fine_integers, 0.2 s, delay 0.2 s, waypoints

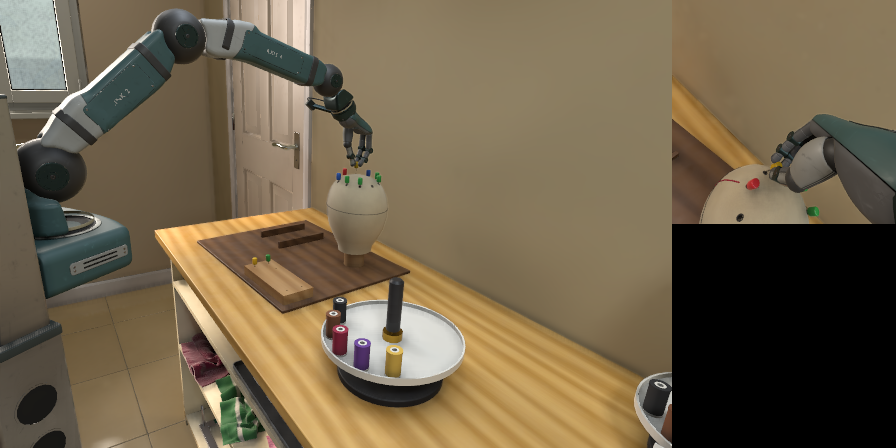R 695 -313 1086, 0 0 -100, 89 -46 0, 3, tips 15 36 124, 24 55 125, 6 54 125. Camera -417 -800 1308, 85 42 -32, 45 -89 3
69538,-31315,108602,-26820,-16315,42,298,1493,3625,12395,2371,5452,12493,618,5392,12545

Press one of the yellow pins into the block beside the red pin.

69564,-31312,106386,-26885,-16297,77,0,1526,4517,12106,2257,4994,12317,546,4834,12271
